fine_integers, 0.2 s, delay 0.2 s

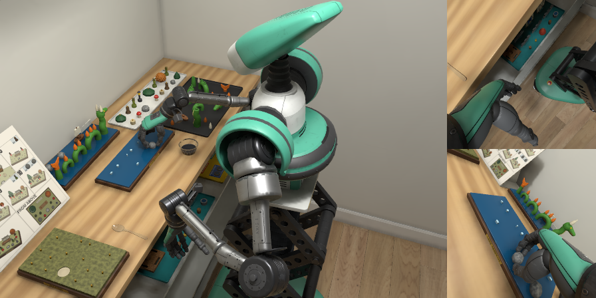R 510 -88 40, 7 3 -100, 85 52 8, 24, tips 15 25 124, 24 65 125, 6 63 125, -10 43 56, -22 42 51. L 181 268 -28, -61 10 -79, -74 26 61, 96, tips 15 12 123, 21 -106 124, 4 -106 125, -13 -107 122, -28 -104 102. Base. Camera -190 1032 1035, 27 -74 -62, -94 -35 1
51034,-8815,4025,15108,27002,1002,2359,1492,2544,12384,2402,6485,12532,555,6321,12521,-1006,4299,5557,-2210,4224,5085,18056,26809,-2760,15395,-20934,-6416,9600,1501,1197,12309,2111,-10566,12423,395,-10620,12530,-1256,-10690,12154,-2815,-10439,10221,0,0,0

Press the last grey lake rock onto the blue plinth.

51029,-8805,3978,15106,27005,1003,3490,1491,2029,12381,2381,7020,12530,556,6988,12518,-1004,4133,5971,-2165,4061,5446,18064,26807,-2775,15394,-20933,-6418,9600,1500,1197,12309,2112,-10566,12424,394,-10619,12530,-1257,-10691,12154,-2815,-10438,10222,1,17,-3
